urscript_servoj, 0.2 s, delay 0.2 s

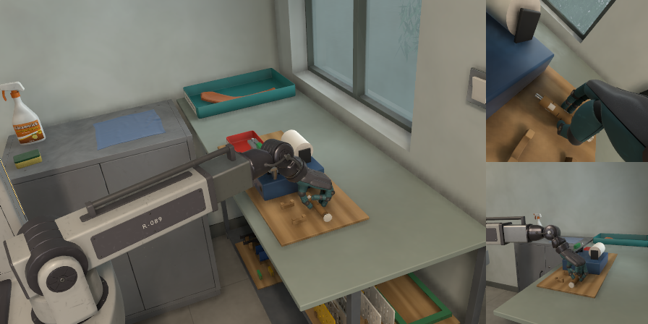R joints -12 91 88 -10 -55 17, 715 131 25, -1 0 -100, 100 -4 -1, 24, tips 16 31 121, 23 69 122, 6 69 122, -9 31 77, -18 32 70. Torso joints 620. Camera 218 -816 787, 26 83 -49, 93 -36 -11
servoj([-0.2095, 1.5822, 0.088, -0.1727, -0.9670, 0.3004])
rq_move(190)
set_thumb([0.016, 0.031, 0.121])
set_index([0.023, 0.069, 0.122])
set_middle([0.006, 0.069, 0.122])
set_ring([-0.009, 0.031, 0.077])
set_little([-0.018, 0.032, 0.070])
set_torso([0.620])

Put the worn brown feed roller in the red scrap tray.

servoj([-0.2096, 1.5785, 0.088, -0.1744, -0.9630, 0.3014])
rq_move(187)
set_thumb([0.015, 0.028, 0.122])
set_index([0.023, 0.068, 0.123])
set_middle([0.006, 0.066, 0.124])
set_ring([-0.009, 0.031, 0.078])
set_little([-0.018, 0.032, 0.071])
